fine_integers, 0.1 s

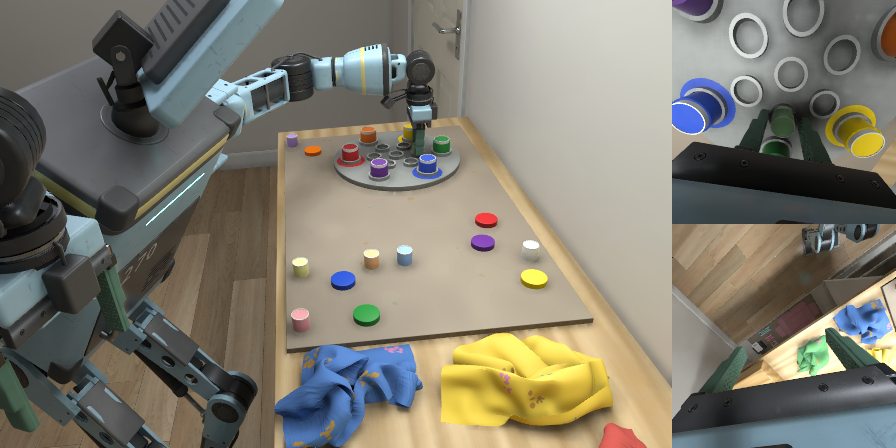R 342 -403 1125, 0 0 -100, 0 100 0, 110. L 424 697 849, 0 0 -100, -35 94 0, 43. Base. Camera 700 -668 1484, -30 79 -53, 95 32 -6
34221,-40281,112500,-5,31416,-4,11000,42380,69715,84885,5514,-30906,54,4265,0,0,0

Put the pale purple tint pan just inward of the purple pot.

34211,-40320,112477,-8,31413,1,11000,42358,69677,85560,5486,-30920,67,4265,-10,3,0
